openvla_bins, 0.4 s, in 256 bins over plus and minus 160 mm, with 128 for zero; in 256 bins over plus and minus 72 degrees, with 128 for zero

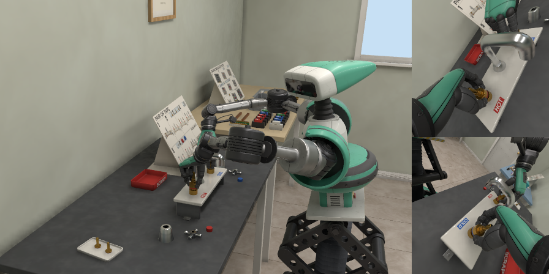R 20 111 1824, -2 95 33, -5 32 -94, 21, tips 15 29 124, 24 65 125, 6 65 125, -10 43 56, -22 42 51. L -43 174 1634, -2 94 33, 64 26 -72, 21, tips 15 -30 124, 24 -64 125, 5 -67 125, -10 -42 56, -22 -42 51. Base. Camera 812, 2 -94 -33

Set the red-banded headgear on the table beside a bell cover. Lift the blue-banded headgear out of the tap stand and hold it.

128 128 127 129 59 103 17 128 129 127 128 128 128 128 128 128 128 128 128 128 128 128 127 126 130 129 58 104 15 128 131 130 129 127 129 128 127 129 128 127 128 128 128 128 128 128 128
